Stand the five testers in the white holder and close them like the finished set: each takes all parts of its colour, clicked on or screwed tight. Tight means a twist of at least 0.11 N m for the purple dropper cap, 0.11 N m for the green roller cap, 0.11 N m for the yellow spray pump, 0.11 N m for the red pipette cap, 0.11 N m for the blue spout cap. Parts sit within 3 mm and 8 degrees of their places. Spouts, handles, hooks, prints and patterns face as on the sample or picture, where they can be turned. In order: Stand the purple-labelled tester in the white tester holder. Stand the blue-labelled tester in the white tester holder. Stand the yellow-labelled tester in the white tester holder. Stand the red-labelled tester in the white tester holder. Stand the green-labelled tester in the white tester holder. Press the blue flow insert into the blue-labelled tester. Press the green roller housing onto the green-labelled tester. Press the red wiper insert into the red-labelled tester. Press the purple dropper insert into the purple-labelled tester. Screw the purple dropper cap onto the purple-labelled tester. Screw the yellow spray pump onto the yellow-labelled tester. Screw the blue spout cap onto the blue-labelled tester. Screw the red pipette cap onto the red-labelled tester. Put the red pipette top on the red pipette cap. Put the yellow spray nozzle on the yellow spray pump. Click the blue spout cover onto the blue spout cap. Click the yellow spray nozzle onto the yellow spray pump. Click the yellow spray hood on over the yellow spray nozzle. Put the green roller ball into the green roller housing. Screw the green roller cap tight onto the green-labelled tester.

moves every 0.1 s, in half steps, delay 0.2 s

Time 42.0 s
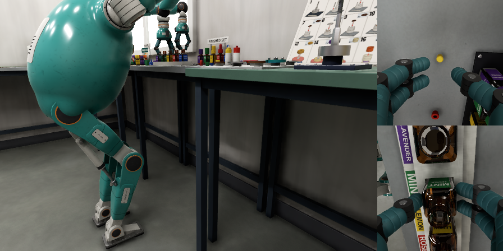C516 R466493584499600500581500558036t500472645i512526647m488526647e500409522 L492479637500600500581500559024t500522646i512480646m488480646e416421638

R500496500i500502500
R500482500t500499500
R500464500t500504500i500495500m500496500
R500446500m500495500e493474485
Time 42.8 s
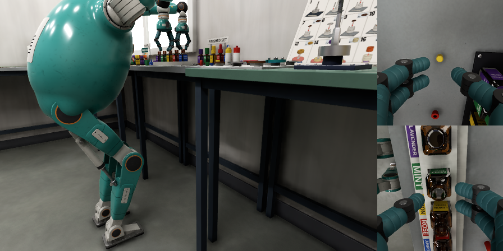C516 R467481584499600500580500561034t500474645i512525647m488525647e499404518 L491479637500600500581500559024t500522646i512480646m488480646e416421638

R592506455500462500500t500503499i500497499m500497499e547522435
R590516454500462500500t500501500i500499500m500498500e541524437
R591520456499464498500t500504499i500496499m500497499e538528440
R591522456499464498500t500508497i500493498m500494498e534530444
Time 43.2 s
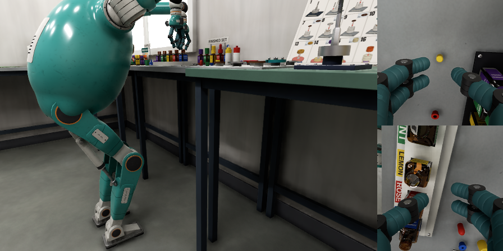C516 R486479575499600501560500580024t500478645i512520646m488520646e508407505 L492479637500600500581500559024t500522646i512480646m488480646e416421638

R591524456500462500500t500502500i500498500m500499500e529530445
R589528457500462500500t500498501i500502501m500502501
R588530459500464500500t500495502
R581530459499464498500
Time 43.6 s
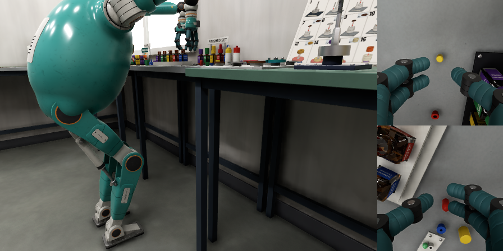C516 R506484565499600501536500593016t500483644i512516645m488517645e516414492 L492479637500600500581500559024t500522646i512480646m488480646e416421638

R574530464499462498500
R561528470500462500500i500501500
R549526475500462500500e507518481
R536524483502462499500e504510486
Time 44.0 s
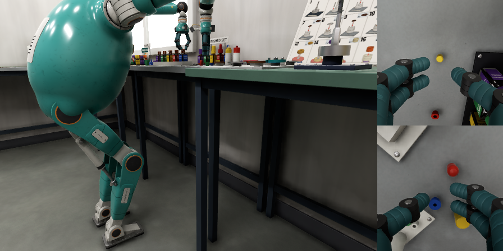C516 R524491556499600500509500600023t500479645i512519647m488520646e521421483 L492479637500600500581500559024t500522646i512480646m488480646e416421638

R521520491502466499500
R509512495500478500500
hold
hold
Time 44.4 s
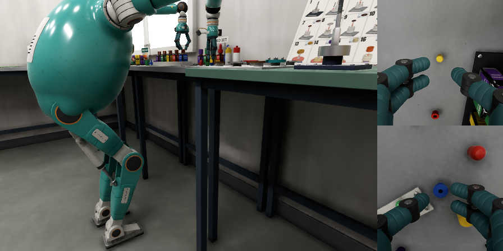C516 R530496553499600501483499599023t500479645i512520647m488520647e522425479 L492479637500600500581500559024t500522646i512480646m488480646e416421638

hold
hold
R498510501
R498522501
R500524500
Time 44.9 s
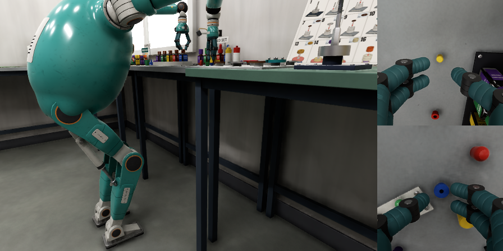C516 R530496553499600500481499598023t500479645i512520647m488520647e522425479 L492479637500600500581500559024t500522646i512480646m488480646e416421638

R500520500t500503500i500496500m500496500
R500514500t500504500i500495500m500495500
R500508500t500504500i500495500
Rt500504500i500495500m500495500
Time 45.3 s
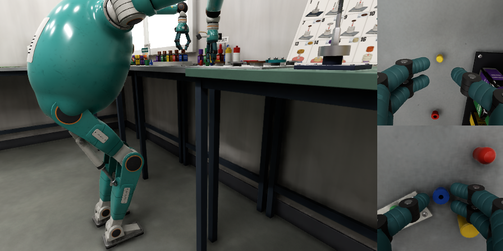C516 R530501553499600500481500598023t500479645i512519647m488519647e523427480 L492479637500600500581500559024t500522646i512480646m488480646e416421638

Rt500504500i500495500m500495500
Rt500499500i500495500m500495500
R500498500t500502499i500498499m500498499
R499486498t500508497i500495498m500496498
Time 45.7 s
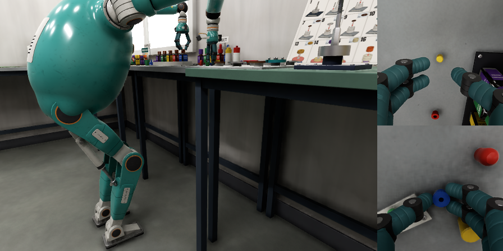C516 R530502553499600500481499598013t500483646i512514647m488514647e523428480 L492479637500600500581500559024t500522646i512480646m488480646e416421638

R496472498t500514495i500493497m500493497
R482458497t500514494i500492496m500492496
R465450495t500513495i500490496m500491496
R445446491i500489496e487466487
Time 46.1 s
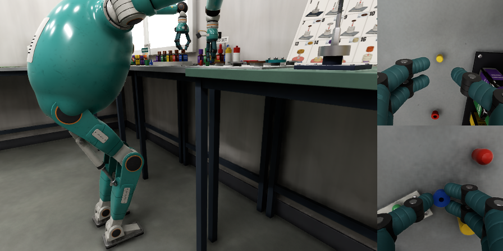C516 R529498553499600500481499598011t500485645i512513647m488513646e523427479 L492479637500600500581500559024t500522646i512480646m488480646e416421638

R432446486t500511496i500488495m500492497
R423450486
R420456485500500500500
R423464486
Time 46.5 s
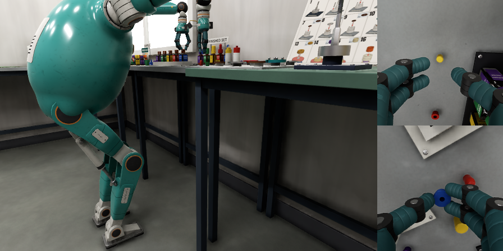C516 R517486551500600501481499598010t500486645i512514647m488512646e520420476 L491479637500600500581500559024t500522646i512480646m488480646e416421638

R429472486e487474497
R439482489
R450490492
R465500495
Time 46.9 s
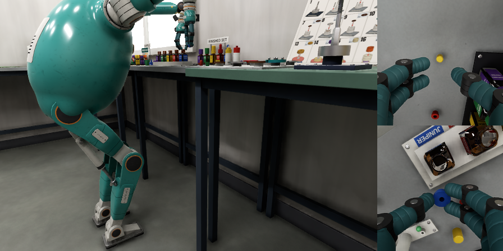C516 R500478548500600501481499598010t500485645i512513646m488512646e518415474 L492479637500600500581500559024t500522646i512480646m488480646e416421638

R479508497
R490508498
R496502498
hold
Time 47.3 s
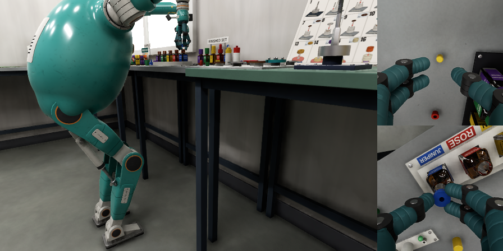C516 R493479546499600501481499598010t500485645i512513646m488512646e517413475 L492479637500600500581500559024t500522646i512480646m488480646e416421638

hold
R501506502
R501512502m500493498
R500516500
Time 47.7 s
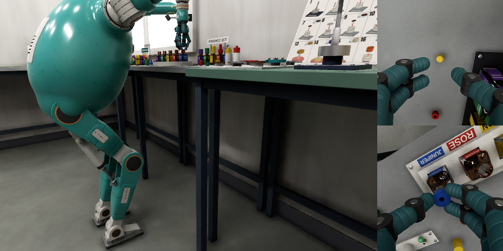C516 R493479546499600501481499598010t500485645i512513646m488512646e517413475 L492479637500600500581500559024t500522646i512480646m488480646e416421638

R500516500
R500512500
hold
hold
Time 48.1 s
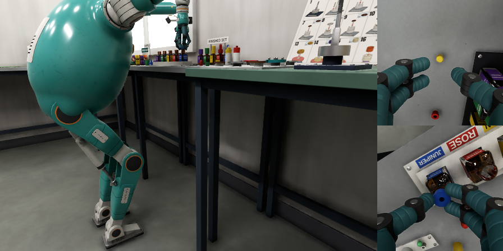C516 R493482546499600501481499598010t500485645i512513646m488512646e517414475 L492479637500600500581500559024t500522646i512480646m488480646e416421638

hold
Rt500506498i500494498m500496499
R500502500t500499500i500499500m500499500
Rt500499500i500502500m500501500
Rt500498500i500503500m500503500
Rt500498500i500503500m500504500
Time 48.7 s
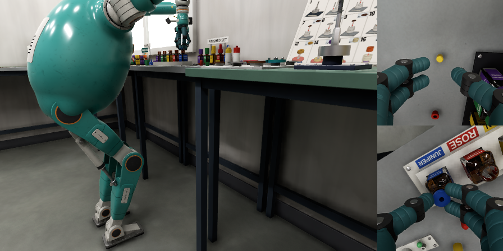C516 R493482546499600501481499598011t500485645i512514647m488512646e518414475 L492479637500600500581500559024t500522646i512480646m488480646e416421638

Ri500502500
hold
R500498500i500502500m500502500
R500488500t500499500m500502500
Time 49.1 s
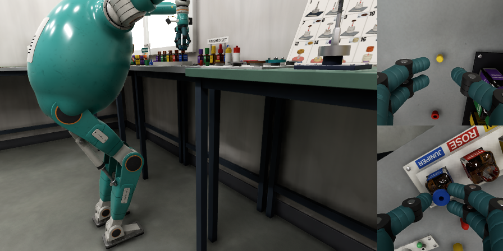C516 R493483546499600501481499598017t500482645i512517647m488516647e518414475 L492479637500600500581500559024t500522646i512480646m488480646e416421638

R500480500t500504500i500495500m500496500
R500484503t500505500
R499492506m500495500
R498500504t500505500i500494500m500495500
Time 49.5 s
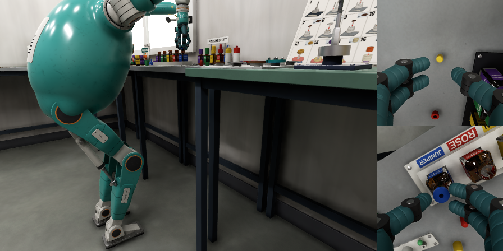C516 R493480546499600501481499598018t500482645i512518647m488517647e517414475 L492479637500600500581500559024t500522646i512480646m488480646e416421638

Rt500505500i500494500m500495500
R500502500t500505500i500494500m500495500
Rt500505500i500494500m500495500
Rt500505500m500495500
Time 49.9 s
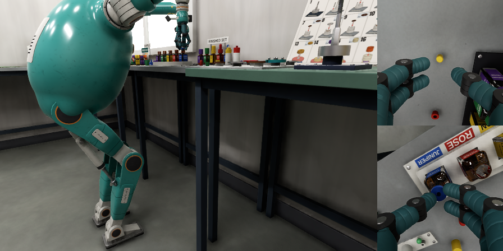C516 R493480547499600501481499598005t500488645i512510647m488511647e517413476 L492479637500600500581500559024t500522646i512480646m488480646e416421638

Rt500502499i500497499m500498499
Rt500506498i500494498m500495498
R500502500t500510495i500491496m500492496
R500508500t500512494i500490495m500490496
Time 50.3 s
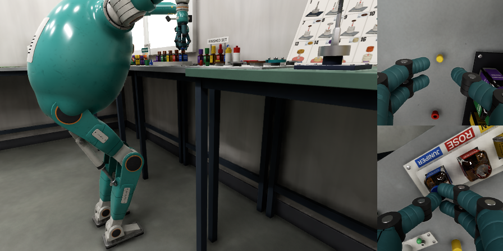C516 R493480547499600501481499598000t500493645i512505647m488506646e517414476 L492479637500600500581500559024t500522646i512480646m488480646e416421638

R500514500t500508496i500493497m500493498e498498504
R500518500t500501500i500499500m500499500
R500522500t500503499i500497499m500498499
R500526497t500502500i500498500m500499500
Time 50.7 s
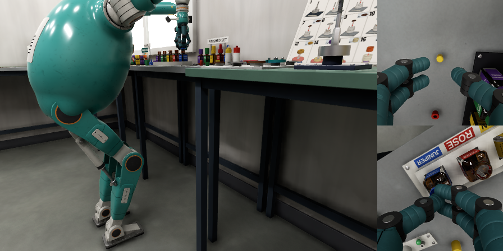C516 R493481547499600501481499598000t500497644i512502645m488502645e517413476 L491479637500600500581500559024t500522646i512480646m488480646e416421638

R500528497
R502530499t500502500
hold
hold
R500512497
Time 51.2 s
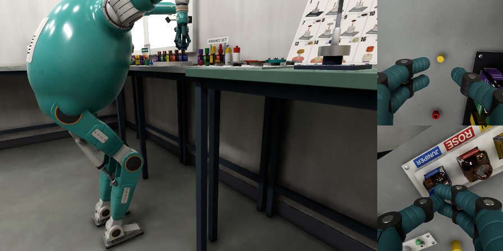C516 R493481547500600502481498598000t500496643i512502645m488502645e517413476 L491479637500600500581500559024t500522646i512480646m488480646e416421638

R503496495
R515482480t500498500i500503500m500503500
R529474460t500490501i500511501m500511501
R544494440t500485501i500516501m500516501
R555522428t500485501i500515501e495524416
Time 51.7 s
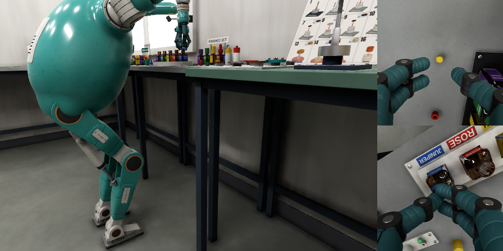C516 R494479546499600500481499598000t500495644i512503646m488504646e517413474 L492479637500600500581500559024t500522646i512480646m488480646e416421638

R561538423e491530414
R560542425t500496500m500504500e488534416
R555544428e486534426
R550544435e483530436
